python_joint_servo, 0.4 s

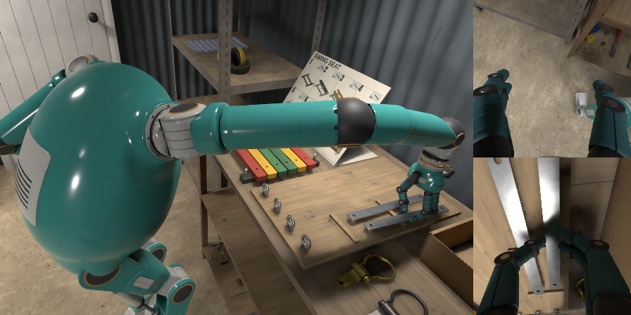R joints 117 84 -120 53 -57 76 -84, 531 -591 859, -6 -1 -100, -35 -94 3, 18, tips 0 -18 146, 12 17 147, -12 17 147. L joints -36 18 8 126 -149 37 -100, 163 372 583, 51 0 -86, 0 -100 0, 126, tips 0 75 145, 12 -74 147, -12 -74 147. Torso joints 395. Base. Camera -251 -755 1441, 56 62 -55, 75 -66 3
right.servo_j([2.048, 1.458, -2.097, 0.926, -0.998, 1.324, -1.464])
right.gripper.move(0.018)
right.move_thumb(0.000, -0.018, 0.146)
right.move_index(0.012, 0.017, 0.147)
right.move_middle(-0.012, 0.017, 0.147)
left.servo_j([-0.636, 0.310, 0.146, 2.207, -2.600, 0.646, -1.752])
left.gripper.move(0.126)
left.move_thumb(0.000, 0.075, 0.145)
left.move_index(0.012, -0.074, 0.147)
left.move_middle(-0.012, -0.074, 0.147)
torso.move(0.395)
base.move(0.000, 0.000, 0.000)

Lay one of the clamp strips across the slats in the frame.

right.servo_j([2.040, 1.456, -2.094, 0.924, -0.997, 1.320, -1.465])
right.gripper.move(0.019)
right.move_thumb(0.000, -0.019, 0.146)
